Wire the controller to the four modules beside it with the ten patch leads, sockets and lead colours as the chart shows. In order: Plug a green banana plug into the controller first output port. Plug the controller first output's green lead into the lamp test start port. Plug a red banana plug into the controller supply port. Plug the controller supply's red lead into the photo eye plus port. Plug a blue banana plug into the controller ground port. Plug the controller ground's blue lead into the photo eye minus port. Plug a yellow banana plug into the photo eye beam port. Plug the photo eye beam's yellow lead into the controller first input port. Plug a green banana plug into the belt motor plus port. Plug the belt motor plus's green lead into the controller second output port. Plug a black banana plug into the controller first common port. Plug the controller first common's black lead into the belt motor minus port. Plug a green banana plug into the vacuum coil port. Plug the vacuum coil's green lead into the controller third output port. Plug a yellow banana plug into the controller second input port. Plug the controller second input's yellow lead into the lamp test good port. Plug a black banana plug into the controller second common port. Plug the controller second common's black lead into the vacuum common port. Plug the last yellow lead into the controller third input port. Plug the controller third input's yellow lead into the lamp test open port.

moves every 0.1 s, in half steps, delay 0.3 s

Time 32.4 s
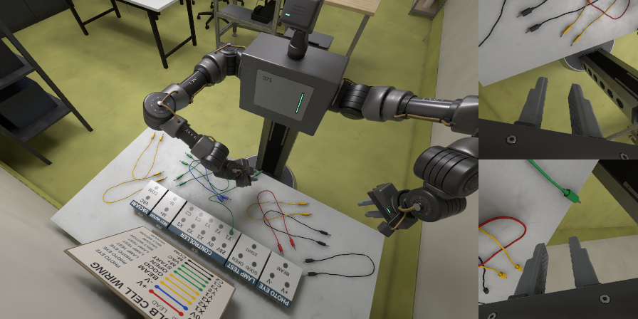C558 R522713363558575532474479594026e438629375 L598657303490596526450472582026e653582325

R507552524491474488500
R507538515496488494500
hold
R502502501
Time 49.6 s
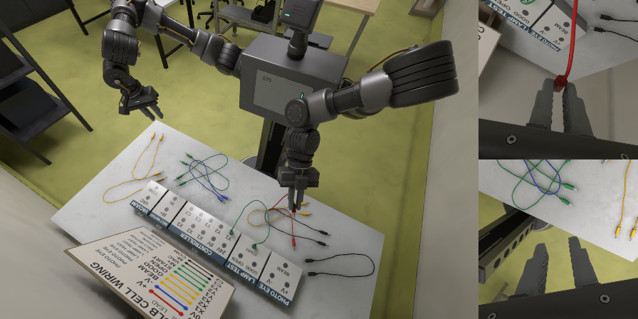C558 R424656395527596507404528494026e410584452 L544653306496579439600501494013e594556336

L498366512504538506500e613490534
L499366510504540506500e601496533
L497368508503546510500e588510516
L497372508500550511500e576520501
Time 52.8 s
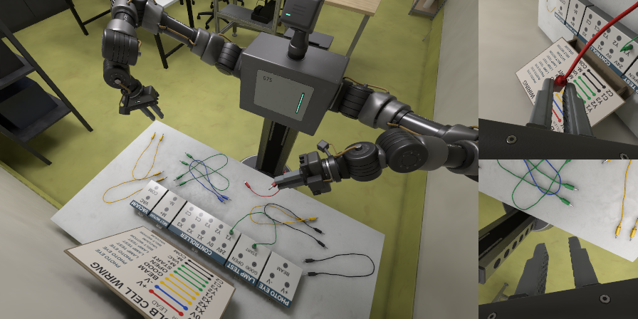C558 R424656395527596507404527494026e410584452 L528640311417555498555581479013e647604311

L454584463565436497500e432524470
L449582469564436499500e427524472
L444580472561436500500
L442582473561436502500
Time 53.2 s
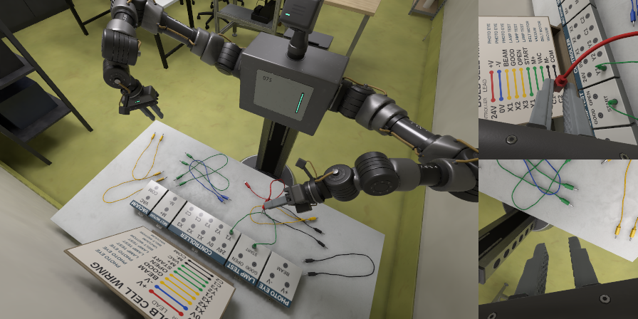C558 R424656395527596507404527494026e410584452 L521659302422561492553574542013e635610304

L437584474560434504500
L437584475557434505500
L438588476555434507500e413554488
L440592479550438507500
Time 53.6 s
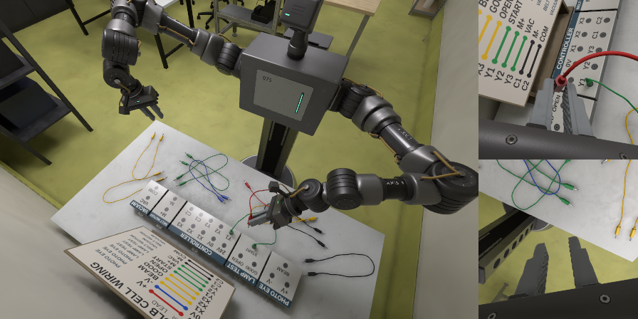C558 R424656395527596507404527494026e410584452 L509676296427566486523544587013e619618299

L443598480538452505500
L453604483526468505500
L469596487511484504500e459570507
L484578492e476552507
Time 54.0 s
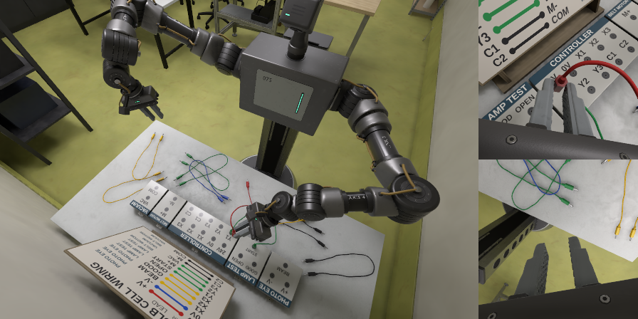C558 R424656395527596507404527494026e410584452 L496694292432570480480508598013e602631298

L492544497
L497516501500500500500
L500498500
hold
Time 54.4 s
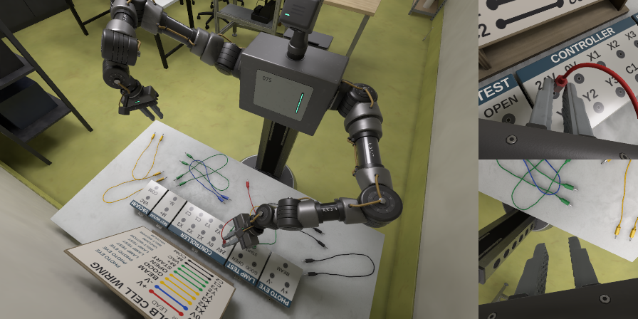C558 R424656394527596507404527494026e410584452 L490713289433571479470500595013e596642299

hold
hold
L500502500
L497506501
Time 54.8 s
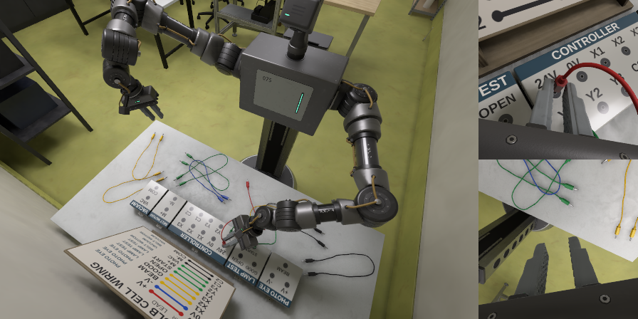C558 R424656395527596507404527494026e410584452 L490714289433571479469500595013e596642299

L497510501
L499510502502500501500
L502512501
L502512501
L500512500
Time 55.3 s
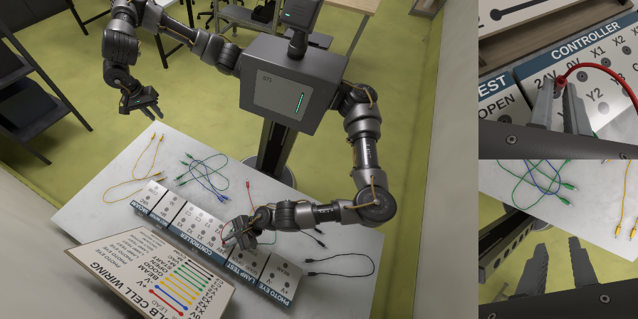C558 R424656395527596507404527494026e410584452 L490715290433571479469500595013e595644299

L500512500
L500512500
L500512500
L500514500
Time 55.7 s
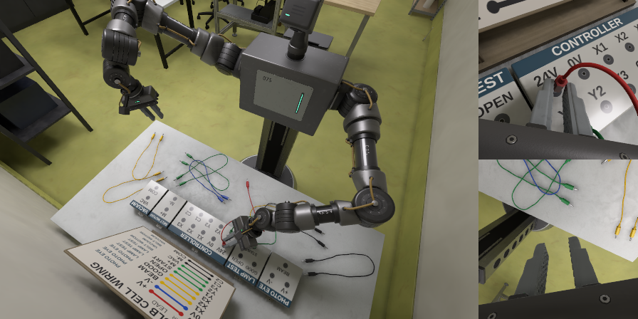C558 R424656395527596507404527494026e410584452 L490718290433571479470499595013e595646300

L500518500
L500518500
L500516500
L502520501
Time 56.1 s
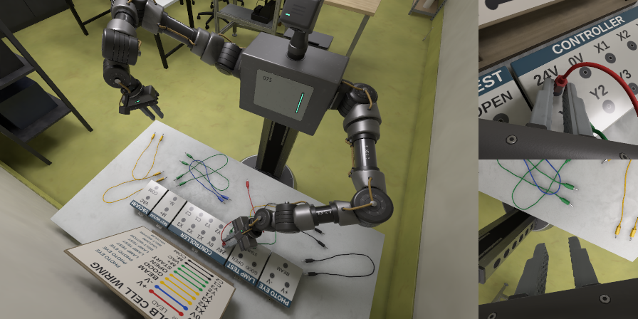C558 R424656395527596507404527494026e410584452 L490719290432571479469499595013e595647300

L500524500
L501528498
L503530499
L499502497500500500500
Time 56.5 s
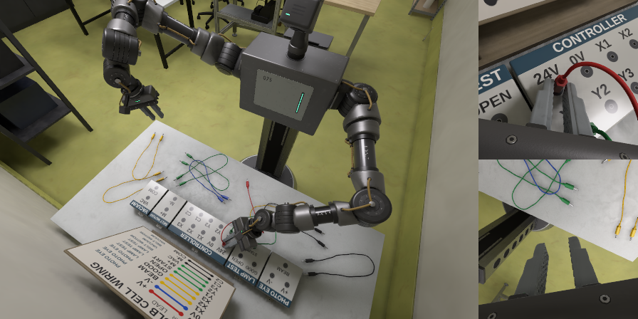C558 R424656395527596507404527494026e410584452 L490720290432570478469499595013e596649300

L501502498501500496500
hold
hold
hold
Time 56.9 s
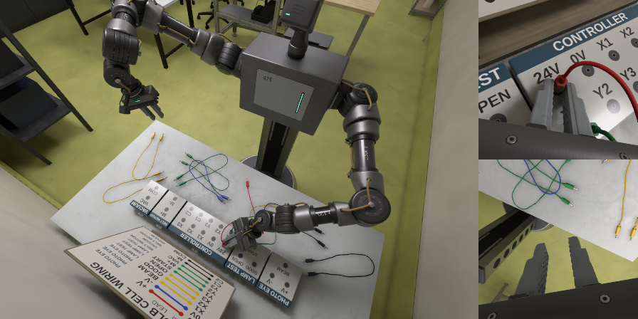C558 R424656395527596507404527494026e410584452 L490721290431569479470499595013e596649300

hold
L502500501
L502498501501500498500
hold
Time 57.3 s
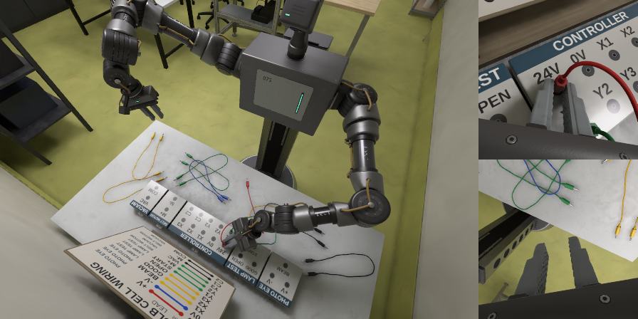C558 R424656395527596507404527494026e410584452 L490721290432570479470499595013e595649300

hold
hold
hold
L502498501500500500513
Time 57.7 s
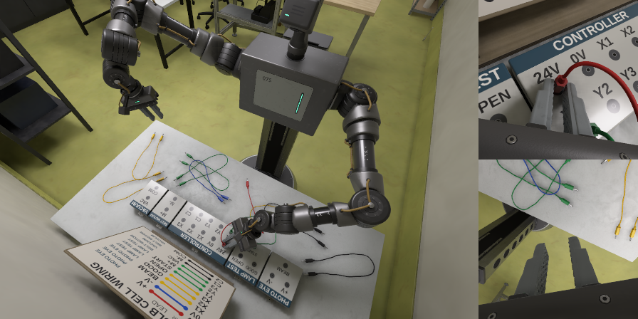C558 R424656395527596507404527494026e410584452 L490721290433571479470499595013e595649300

hold
hold
hold
L509486503
L526460509
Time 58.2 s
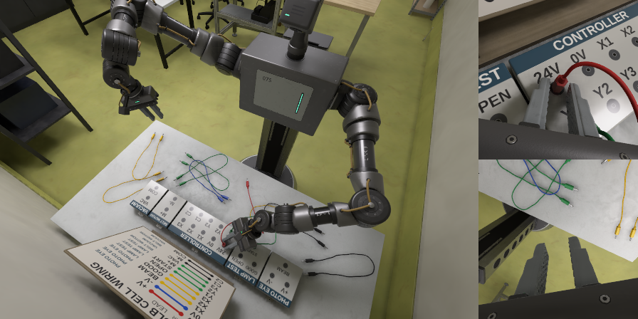C558 R424656395527596507404527494026e410584452 L490721290433571479470499595026e596648300

L543434517497506497500
L550420526491514495500e546430489
L542426530482532490500e537428492
L532450530471556481500e517430493
